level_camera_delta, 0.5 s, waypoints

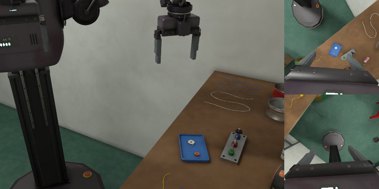R -319 244 694, 0 100 0, -93 0 -37, 110. L 103 291 767, 0 100 0, 95 0 30, 103. Camera 581, 0 48 88, 100 0 0

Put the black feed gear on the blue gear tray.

R501500499500500500500 L577538488499568500431
